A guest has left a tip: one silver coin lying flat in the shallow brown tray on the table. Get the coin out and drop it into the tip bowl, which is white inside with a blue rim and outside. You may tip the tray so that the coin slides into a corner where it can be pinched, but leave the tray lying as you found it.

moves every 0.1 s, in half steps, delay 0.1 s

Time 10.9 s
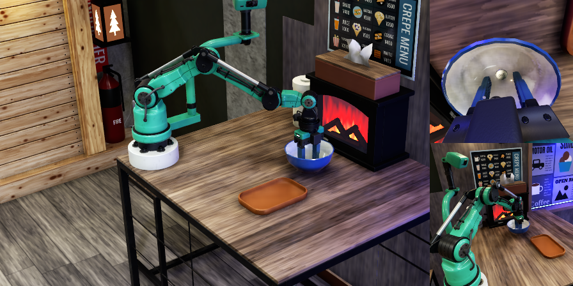C526 R554733688500600500417500444039

R500434500
R500414500
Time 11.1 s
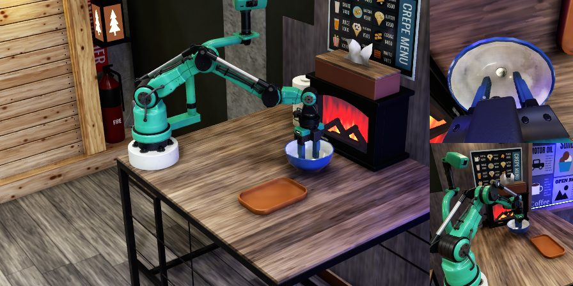C526 R554727688500600500417500444039

R500410500
R500414500
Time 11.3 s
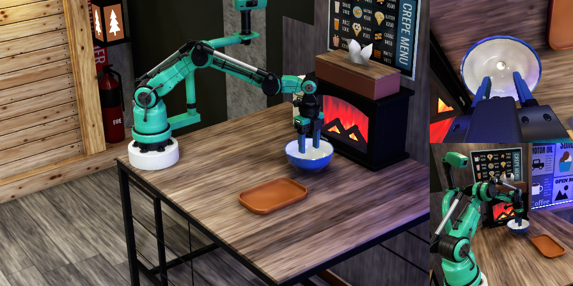C526 R554717688500600500417500444039

R500430500
R500452500
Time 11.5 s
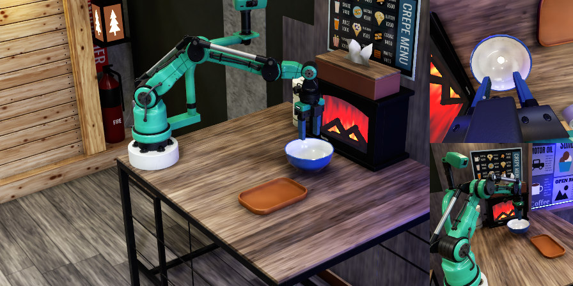C526 R554708688500600500417500444039

R500470500
R500480500
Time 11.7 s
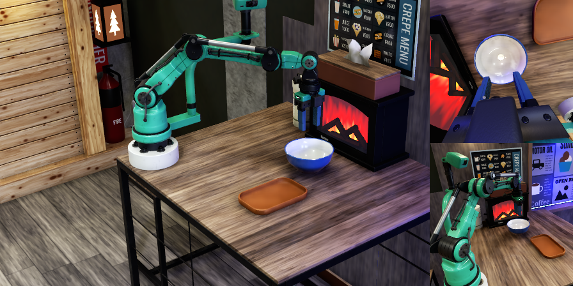C526 R554704688500600500417500444039

R500486500
hold
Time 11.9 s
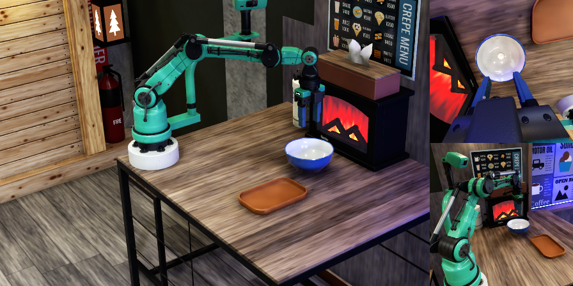C526 R554702688500600500417500444039

hold
hold
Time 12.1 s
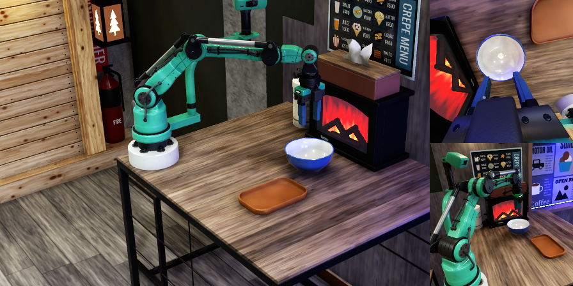C526 R554702688500600500417500444039

hold
hold
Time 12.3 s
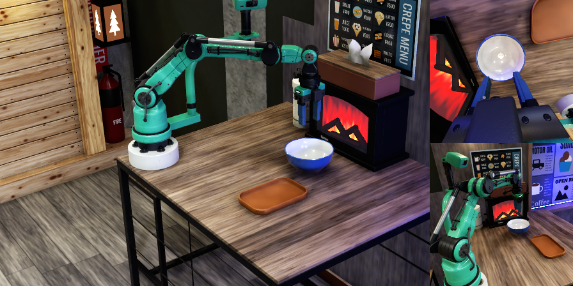C526 R554702688500600500417500444039

hold
hold
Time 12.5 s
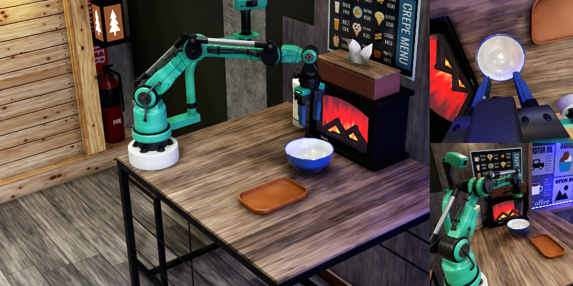C526 R554702688500600500417500444039

hold
hold
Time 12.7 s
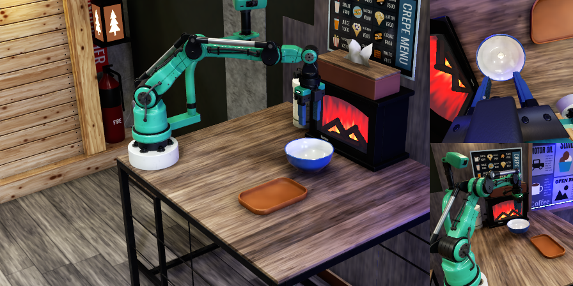C526 R554702688500600500417500444039

done
